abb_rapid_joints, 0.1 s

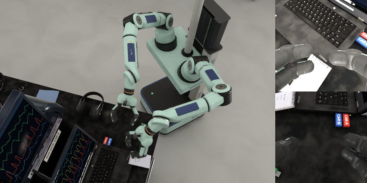R joints -29 59 28 70 131 -43 -46, 668 332 1080, 47 48 -74, 71 -70 0, 80, tips 0 -52 177, 15 50 178, -15 51 178. L joints 69 39 78 85 129 -59 -62, 720 522 1125, 65 1 -76, 1 -100 0, 25, tips 0 24 158, 15 -23 160, -15 -23 160. Torso joints 502. Camera 879 942 2546, -23 -44 -87, -88 47 -1
T_ROB_R: MoveAbsJ [-29.0,58.5,28.4,70.4,130.8,-43.3,-46.3], vmax, fine, tool0;
T_ROB_R: g_MoveTo 80.0;
T_ROB_R: Set_thumb [0.0,-52.0,176.7];
T_ROB_R: Set_index [15.2,50.2,178.0];
T_ROB_R: Set_middle [-15.2,50.9,178.3];
T_ROB_L: MoveAbsJ [69.4,38.9,78.4,85.4,129.4,-58.5,-61.6], vmax, fine, tool0;
T_ROB_L: g_MoveTo 24.7;
T_ROB_L: Set_thumb [0.0,24.4,158.3];
T_ROB_L: Set_index [15.2,-22.7,160.0];
T_ROB_L: Set_middle [-15.2,-22.9,160.4];
Set_torso [501.6];

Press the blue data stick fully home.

T_ROB_R: MoveAbsJ [-28.9,58.6,28.6,70.2,131.2,-43.7,-46.6], vmax, fine, tool0;
T_ROB_R: g_MoveTo 80.8;
T_ROB_R: Set_thumb [0.0,-52.3,176.7];
T_ROB_R: Set_index [15.2,51.3,178.0];
T_ROB_R: Set_middle [-15.2,51.2,178.2];
T_ROB_L: MoveAbsJ [71.6,37.7,80.1,86.8,131.0,-58.9,-62.0], vmax, fine, tool0;
T_ROB_L: g_MoveTo 24.8;
T_ROB_L: Set_thumb [0.0,24.3,158.3];
T_ROB_L: Set_index [15.2,-22.8,159.6];
T_ROB_L: Set_middle [-15.2,-23.2,160.6];
